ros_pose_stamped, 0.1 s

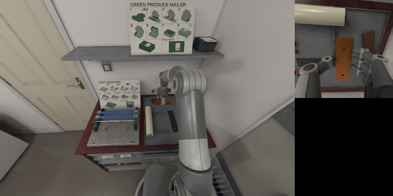R 696 95 138, 5 1 -100, 99 15 5, 44, tips 0 -35 175, 30 33 178, 0 33 178, -30 33 178. Base. Camera 22 165 816, 72 7 -69, 10 -99 0
pose: {position: {x: 0.6959, y: 0.0950, z: 0.1384}, orientation: {x: 0.652, y: 0.758, z: 0.017, w: 0.016}}
gripper: {position: 0.0443}
thumb: {thumb_x: 0.0000, thumb_y: -0.0348, thumb_z: 0.1754}
index: {index_x: 0.0303, index_y: 0.0326, index_z: 0.1778}
middle: {middle_x: 0.0000, middle_y: 0.0328, middle_z: 0.1779}
ring: {ring_x: -0.0303, ring_y: 0.0330, ring_z: 0.1780}
base: {forward: 0.0000, left: 0.0000, turn_left: 0.000}

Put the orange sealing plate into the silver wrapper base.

pose: {position: {x: 0.6601, y: 0.1317, z: 0.1392}, orientation: {x: 0.652, y: 0.758, z: 0.015, w: 0.014}}
gripper: {position: 0.0293}
thumb: {thumb_x: 0.0000, thumb_y: -0.0140, thumb_z: 0.1691}
index: {index_x: 0.0303, index_y: 0.0216, index_z: 0.1758}
middle: {middle_x: 0.0000, middle_y: 0.0219, middle_z: 0.1754}
ring: {ring_x: -0.0303, ring_y: 0.0218, ring_z: 0.1756}
